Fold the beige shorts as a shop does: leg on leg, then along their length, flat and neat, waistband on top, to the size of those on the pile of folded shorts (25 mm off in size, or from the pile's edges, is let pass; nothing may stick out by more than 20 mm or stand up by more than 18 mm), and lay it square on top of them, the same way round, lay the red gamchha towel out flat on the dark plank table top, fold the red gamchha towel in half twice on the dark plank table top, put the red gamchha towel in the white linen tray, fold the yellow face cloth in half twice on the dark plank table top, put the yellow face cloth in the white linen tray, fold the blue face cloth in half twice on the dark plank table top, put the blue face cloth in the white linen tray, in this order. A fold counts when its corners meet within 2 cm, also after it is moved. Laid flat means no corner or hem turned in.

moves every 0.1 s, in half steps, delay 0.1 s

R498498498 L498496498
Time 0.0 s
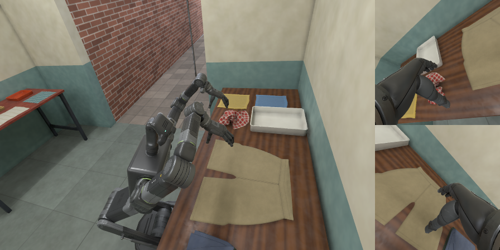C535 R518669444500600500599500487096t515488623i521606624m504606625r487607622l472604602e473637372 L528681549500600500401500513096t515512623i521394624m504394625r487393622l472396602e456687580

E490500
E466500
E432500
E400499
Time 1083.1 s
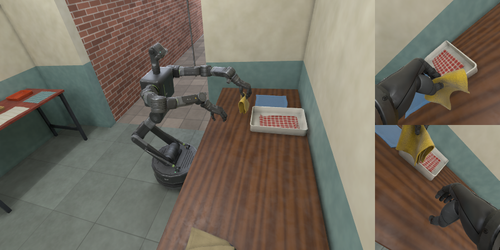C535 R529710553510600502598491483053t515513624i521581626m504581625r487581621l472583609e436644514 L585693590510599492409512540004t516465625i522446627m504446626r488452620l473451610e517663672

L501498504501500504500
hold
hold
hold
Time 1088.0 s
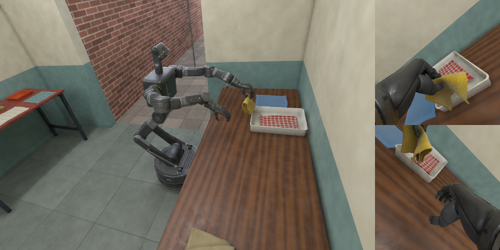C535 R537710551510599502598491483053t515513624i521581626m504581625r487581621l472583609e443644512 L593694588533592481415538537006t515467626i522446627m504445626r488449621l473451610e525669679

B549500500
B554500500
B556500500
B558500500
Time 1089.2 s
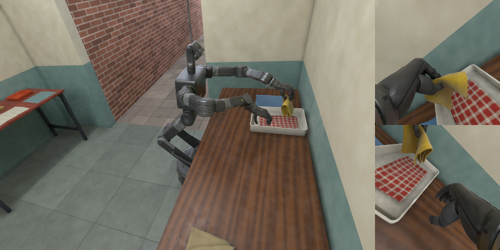C535 R600710530509600502598491483053t515513624i521581626m504581625r487581621l472583609e505644492 L656694567533593481415537538006t515467626i522446627m504445626r488449621l473451610e588669660

B513500500
hold
hold
hold
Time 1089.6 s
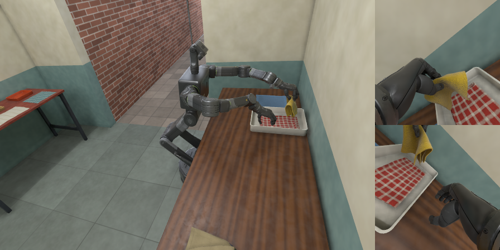C535 R604710529509600502598491483053t515513624i521581626m504581625r487581621l472583609e511644490 L661694566533593481415538538006t515467626i522446627m504445626r488449621l473451610e594669658

hold
hold
hold
hold
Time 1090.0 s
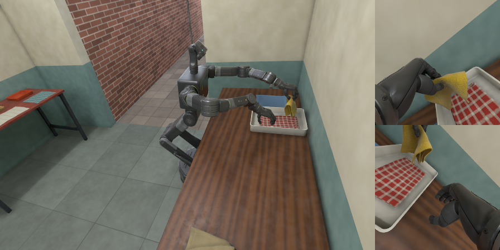C535 R604710529509600502598491483053t515513624i521581626m504581625r487581621l472583609e511644490 L661694566533593482415538537006t515467626i522446627m504445626r488449621l473451610e594669657

hold
hold
hold
hold
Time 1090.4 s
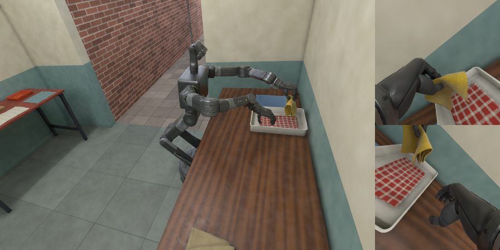C535 R604710529510600502598491483053t515513624i521581626m504581625r487581621l472583609e511644490 L660694566533593481415538537006t515467626i522446627m504445626r488449621l473451610e594669658

hold
hold
hold
L497500503501500504500
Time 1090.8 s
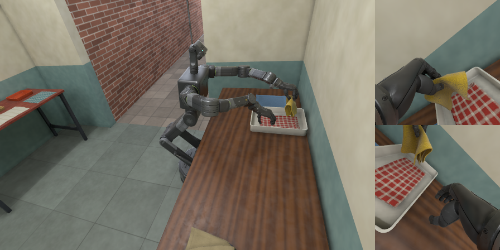C535 R604710529510600502598491483053t515513624i521581626m504581625r487581621l472583609e511644490 L661694566533593481415538537006t515467626i522446627m504445626r488449621l473451610e594669657

L494502502503500510500
L494506502507500515500
L492508502508500518500
L493510504511500522500
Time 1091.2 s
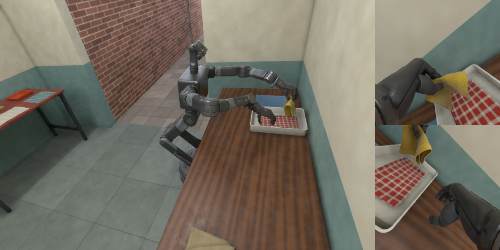C535 R604710529510600502598491483053t515513624i521581626m504581625r487581621l472583609e511644490 L660695566526595484413530539006t515467626i522446627m504445626r488449621l473451610e594668656

L491512505510500524500
L490512503509500522500
L491514505509500522500r500499500
L491514505511500522500m500505498
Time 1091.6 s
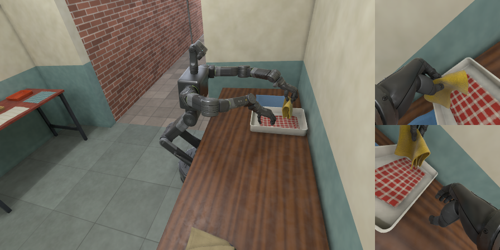C535 R604710529510600502598491483053t515513624i521581626m504581625r487581621l472583609e511644490 L658698566511599491409514540006t515468626i522447626m504445626r488449621l473451610e593666651

L491516505512500524500
L491516505509500522500
L491518505509500522500
L489520506509500522500
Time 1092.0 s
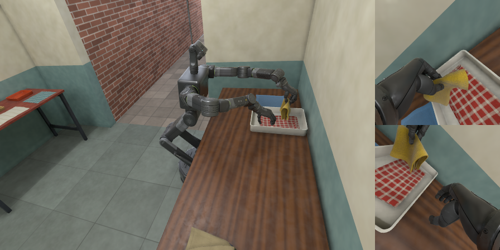C535 R604710529510600502598491483053t515513624i521581626m504581625r487581621l472583609e511644490 L656702567496600498409497540006t515468626i522447626m504445626r488448621l473451610e591665644

L489520506511500522500
L491516505510500518500
L493510504506500513500
L493504504502500508500
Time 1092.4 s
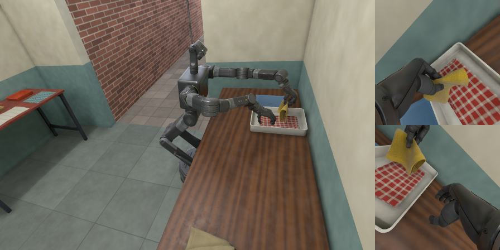C535 R604710529510600502598491483053t515513624i521581626m504581625r487581621l472583609e511644490 L654706568482598505410481540006t515468626i522448626m504446626r488448621l473451610e587662634

hold
hold
hold
hold
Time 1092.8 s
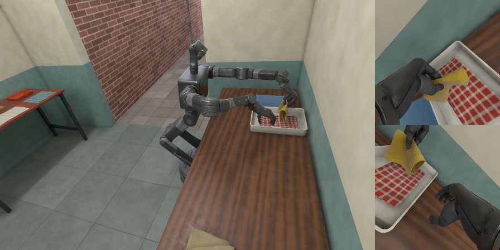C535 R604710529510600502598491483053t515513624i521581626m504581625r487581621l472583609e511644490 L653707568479598505411479540006t515468626i522448626m504446626r488448621l473451610e585661630

L497498503
hold
hold
hold
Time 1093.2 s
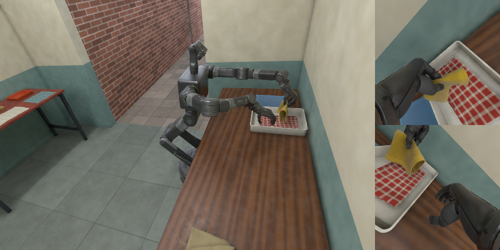C535 R604710529510600502598491483053t515513624i521581626m504581625r487581621l472583609e511644490 L653707568480598505411479540006t515468626i522448626m504446626r488448621l473451610e585661630

hold
L497506505496500499500e509502522
L494516506492500496500e525512545
L490528509488500495500
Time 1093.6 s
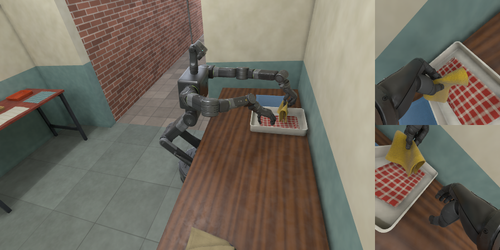C535 R604710529510600502598491483053t515513624i521581626m504581625r487581621l472583609e511644490 L653708568480598504410480540006t515468626i522448626m504446626r488448621l473451610e586662632

L488530508486500494500
L487524511486500490500
L482514510487500487500
L480506509489498485500
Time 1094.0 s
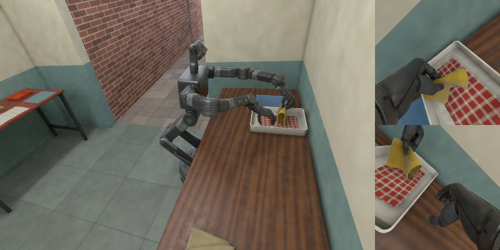C535 R604710529510600502598491483053t515513624i521581626m504581625r487581621l472583609e511644490 L651713569486599496410489541006t515468626i522447626m504445626r488448621l473451610e591667645

L478504509489498485500
L476502510491498484500
L475504512491498484500e507508546
L476504510493498483500
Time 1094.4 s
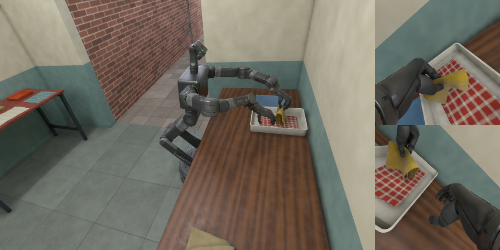C535 R604710529510600502598491483053t515513624i521581626m504581625r487581621l472583609e511644490 L648715570497599489409502540006t515468626i522447626m504445626r488448621l473451610e593671657

L476504510493500483500
L476504510493500483500
L474504511491500484500
L474504511493498483500
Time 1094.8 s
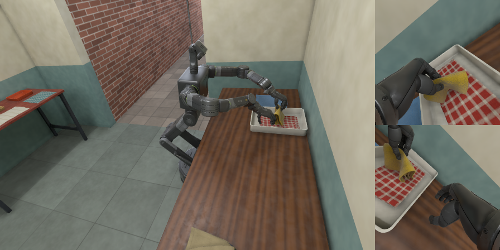C535 R604710529510600502598491483053t515513624i521581626m504581625r487581621l472583609e511644490 L644716571508598484409514539006t515468626i522447626m504445626r488448621l473451610e594673665

L474504511493498483500
L479502507493498485500
L483500507495500491500
L491498505496500495500
